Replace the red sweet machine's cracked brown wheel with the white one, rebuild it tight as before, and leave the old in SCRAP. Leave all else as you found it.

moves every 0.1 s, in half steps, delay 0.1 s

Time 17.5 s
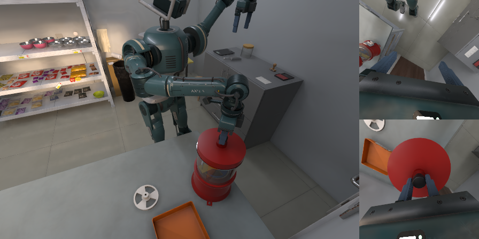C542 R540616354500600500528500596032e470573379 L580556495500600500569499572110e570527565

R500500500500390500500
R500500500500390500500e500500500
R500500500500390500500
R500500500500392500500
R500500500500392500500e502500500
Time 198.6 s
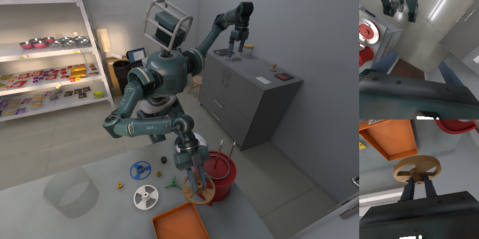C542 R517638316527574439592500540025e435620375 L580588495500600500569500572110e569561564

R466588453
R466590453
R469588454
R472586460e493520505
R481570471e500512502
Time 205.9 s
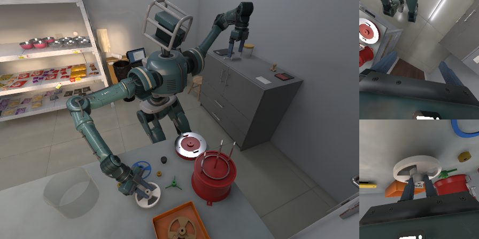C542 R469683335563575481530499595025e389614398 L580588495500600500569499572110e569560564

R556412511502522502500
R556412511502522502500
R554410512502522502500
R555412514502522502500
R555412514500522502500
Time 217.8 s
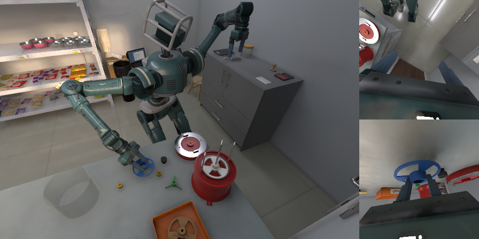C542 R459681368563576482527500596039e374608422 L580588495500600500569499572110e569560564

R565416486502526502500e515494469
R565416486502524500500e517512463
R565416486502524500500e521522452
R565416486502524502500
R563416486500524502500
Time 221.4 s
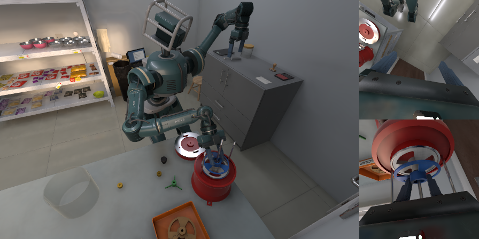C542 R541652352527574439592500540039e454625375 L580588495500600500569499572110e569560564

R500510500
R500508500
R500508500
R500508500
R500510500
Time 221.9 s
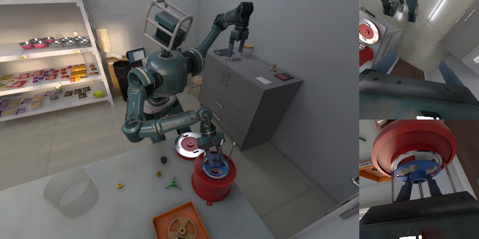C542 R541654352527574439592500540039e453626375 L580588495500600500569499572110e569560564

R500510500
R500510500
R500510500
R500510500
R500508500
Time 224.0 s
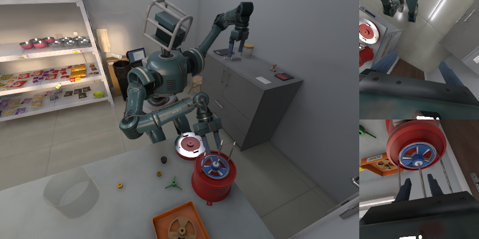C542 R536638359527574439592499540043e452619374 L580588495500600500569499572110e569560564

R488396490500498500500
R488398488
R481408485e495446505
R468432475e472450504
R451462461e456476501
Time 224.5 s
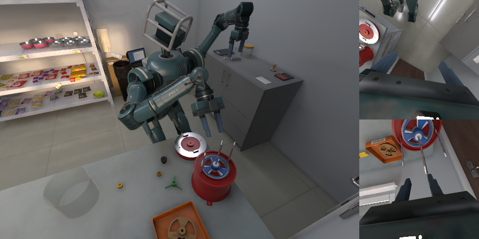C542 R532610356528574439591499541043e453606375 L580588495500600500569499572110e569560564

R435492447
R424514439500498500500
R419526438
R422534439
R429546444
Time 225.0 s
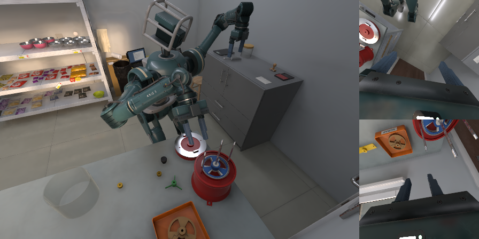C542 R514608341528574440591499542043e435607375 L580588495500600500569499572110e569560564

R431558446
R433562448500498500500
R433562450
R433562450
R433562448
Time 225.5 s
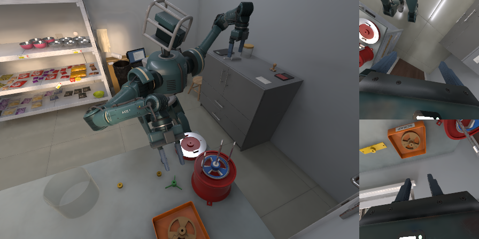C542 R495623326529574440590499543043e415615380 L580588495500600500569500572110e569560564

R435562447
R433562450
R433562450500498500500
R433562450
R433562448
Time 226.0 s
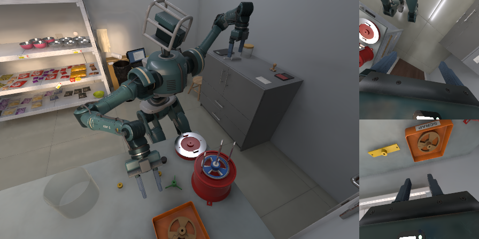C542 R477640312529574440590499543043e401617387 L580588495500600500569500572110e569560564

R435562447
R433562448
R433562450
R436562451498498500500
R442564454
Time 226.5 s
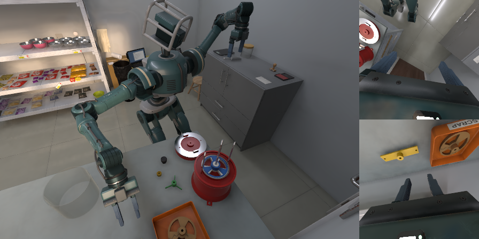C542 R458658297530575440590499544043e397618390 L580588495500600500569499572110e569560564

R454566465
R470566476
R482560487
R489546494
R496524499
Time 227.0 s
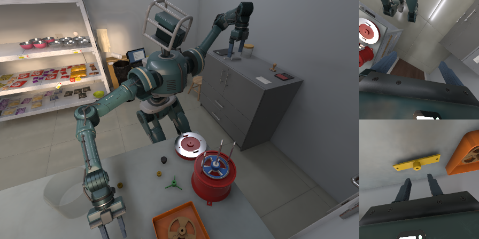C542 R447675289530574440589500545043e400621388 L580588495500600500569499572110e569560564

hold
hold
hold
R508516487
R514532474e535516478
R517540469
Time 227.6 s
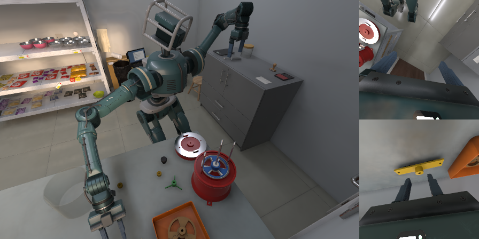C542 R447680287530574440590500545043e402622387 L580588496500600500569499572110e569560564

R515536469500500502500
R511530478
R508518485500500500500
R503508493
hold
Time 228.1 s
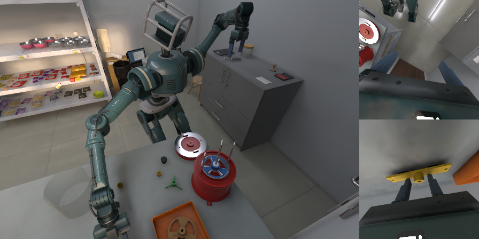C542 R451688280530575440589500545043e412628382 L580588495500600500569499572110e569560564

hold
R500500500500500500460
R500500500500500500460
R500500500500500500462
hold
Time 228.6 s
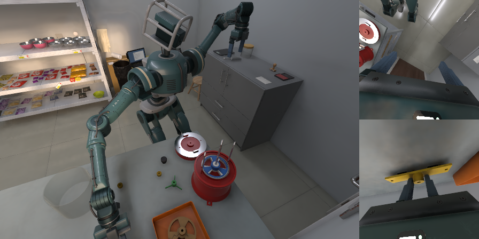C542 R451689280530574440589500545026e413628382 L580588495500600500569499572110e569560564

hold
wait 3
R505484503
R514466510
R527446520
R541432530
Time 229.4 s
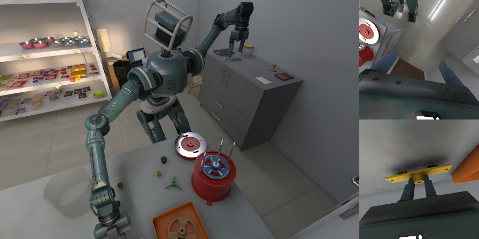C542 R452685281530574440589500545025e411627383 L580588495500600500569499572110e569560564

R549422539
R553422542500502500500
R557422544
R560424545
R558426546
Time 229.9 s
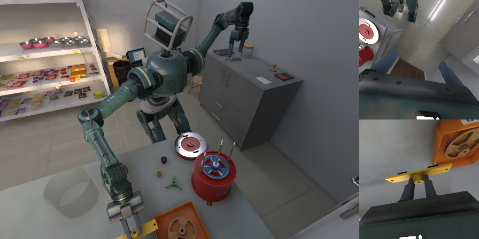C542 R466665292529574440590501544025e405620385 L580588495500600500569499572110e569560564

R560426545
R560428547
R562428547502502500500e520486487
R562430547
R562428547
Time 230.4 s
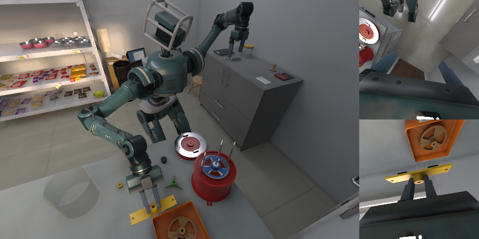C542 R482644305529575440590500543025e408617383 L580588495500600500569499572110e569560564

R560430547
R560428547
R560428547500502500500
R562430549e554470484
R564432549e560468485
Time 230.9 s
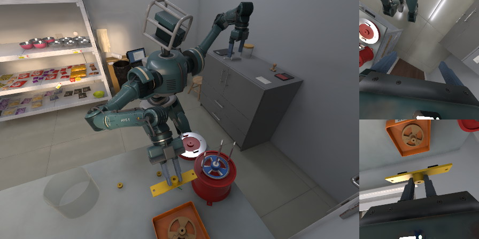C542 R498625318528575440591500542025e420613378 L580588495500600500569499572110e569560564

R564432549e567472486
R567440552500500500500e569470489
R569448554e568466496
R574458557498502500500e571468499
R576470561e575470503
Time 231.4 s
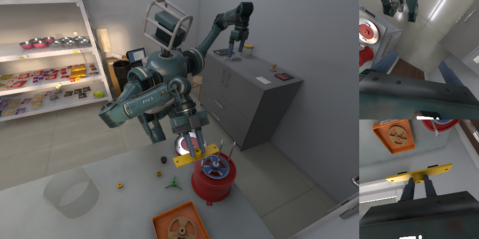C542 R517607333528575440591500542025e438604375 L580588495500600500569499572110e569560564

R581484564
R579494563
R567510554
R553526540
R528540522
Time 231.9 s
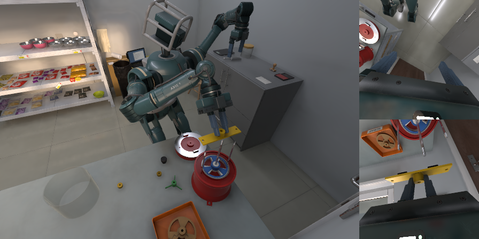C542 R537604349527574439591500541025e458599377 L580588496500600500569499572110e569560564

R509544509
R500530500
hold
hold
hold
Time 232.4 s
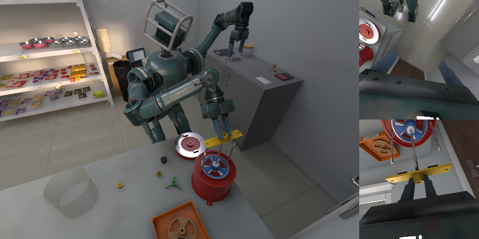C542 R541612352527574439591500541025e460603376 L580588495500600500569499572110e569560564

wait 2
R500502500
R498506502
R498508502
R498508500
R500510500
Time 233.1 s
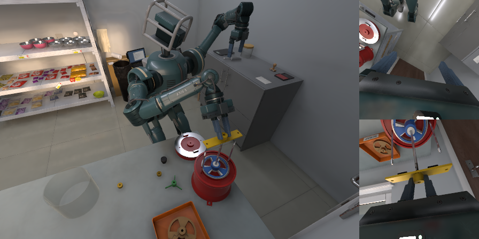C542 R541613352527574439591500541025e459604376 L580588495500600500569499572110e569560564

R500510500
R500510500e494500499
R500510500e500498500
R500510500500502502500
R502512500
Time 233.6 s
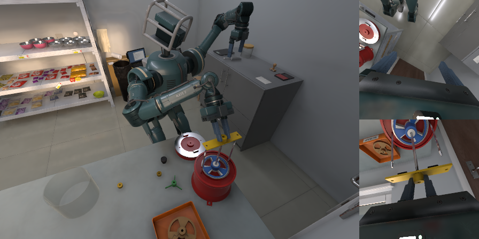C542 R541615352527574439591500541025e458604376 L580588495500600500569499572110e569560564

R502510500498500502500
R500510502
R500510502
R502512500500500502500
R502512500
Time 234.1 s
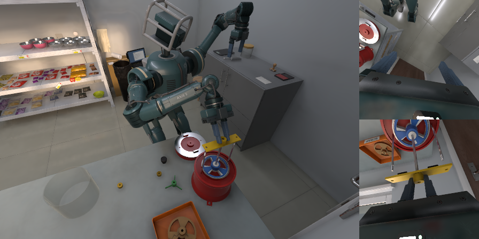C542 R541618353525574438592502540025e459606376 L580588495500600500569499572110e569560564

R502510502
R502510502
R500512500
R500514500
R500512500500500498500
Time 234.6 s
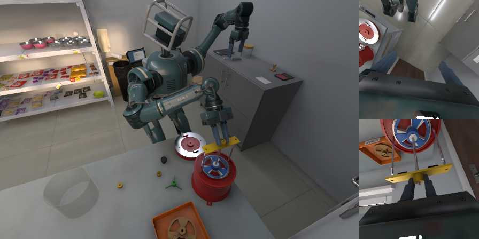C542 R541621353525575438591503540025e459607376 L580588495500600500569499572110e569560564

R502510500
R502510500
R500512502
R500512502
R502512500
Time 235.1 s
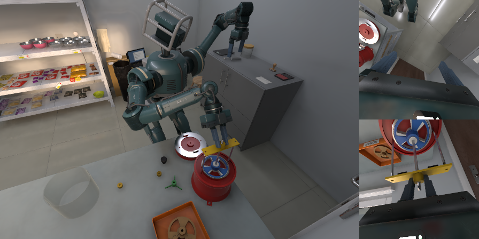C542 R541624353525574438592502540025e458609375 L580588495500600500569499572110e569560564

R502512500
R502512502
R502512502
R502510502
R500510500
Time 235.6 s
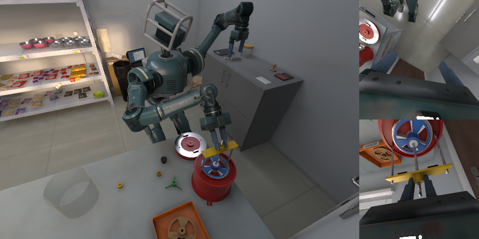C542 R541628353525574438592502540025e457610375 L580588495500600500569499572110e569560564

R500510500502498498500
R500510500503500495500
R498506500
hold
R500500500
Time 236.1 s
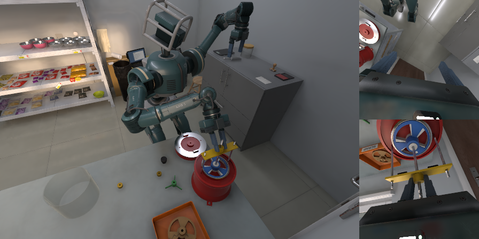C542 R541630353527575439592500540025e456612375 L580588495500600500569499572110e569560564

hold
hold
R500522500e494504499
R500546500e488512498
R500568498
R500578498
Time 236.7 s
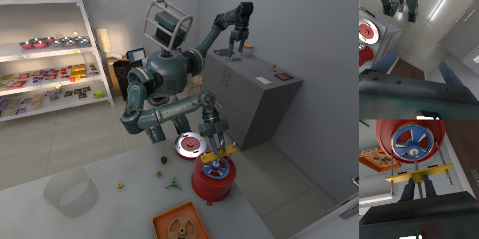C542 R541637353527574439592500540025e455613375 L580588495500600500569499572110e569560564

R500570500
R498554500
R500534500
R500520500500500500515
R500510502
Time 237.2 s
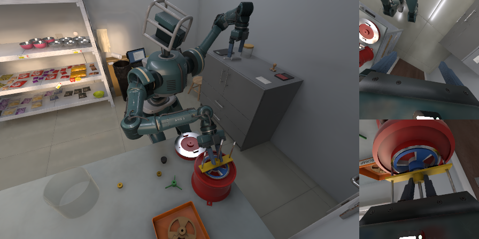C542 R541652352527575439592500540025e453621375 L580588495500600500569499572110e569560564

hold
R500500500
hold
hold
R492480515
R485458531
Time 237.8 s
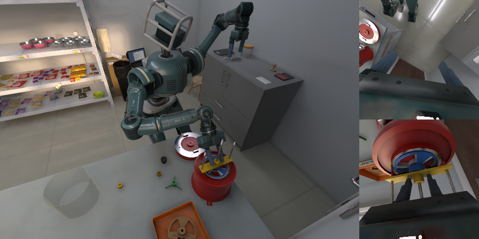C542 R541653353527575439592500540040e453621375 L580588495500600500569499572110e569560564

R473438535
R460428528e475466496
R450436514500498500500e459468498
R444456503
R435498496
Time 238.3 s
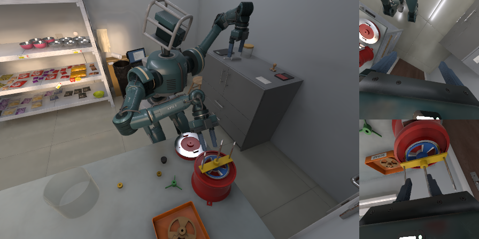C542 R530636360528574439591500541040e447615374 L580588496500600500569500572110e569560564

R430536493
R432562494500498500500
R439576495
R443582495
R441584497
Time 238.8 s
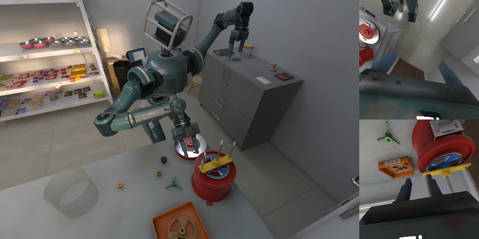C542 R512649358528574439591500542040e426619376 L580588495500600500569500572110e569560564

R441582497500498500500
R443582497
R445582496
R449578496
R457564497502498500500
